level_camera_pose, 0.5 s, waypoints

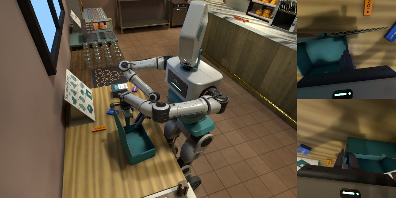R -89 950 854, -51 83 -23, 41 0 -91, 20. L -140 912 825, 0 100 0, -41 0 91, 0. Base. Camera 1008, 0 64 77, 100 0 0
R478737463449583477541500409020 L465728456500600500459500591000 B500500500

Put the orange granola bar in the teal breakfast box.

R478738463 L466724454500600500459500591000
